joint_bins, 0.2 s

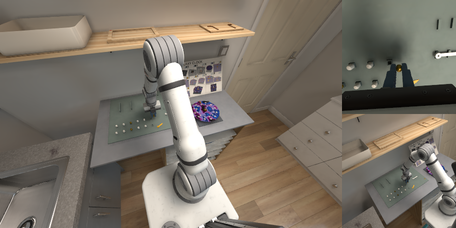R joints -5 33 113 0 33 10, 546 46 52, 1 0 -100, -8 -100 0, 12. Torso joints 578. Base. Head -21 50. Camera -4 123 705, 60 -23 -76, -36 -93 0

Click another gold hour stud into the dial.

145 122 134 128 129 110 0 128 128 128 128 128 128
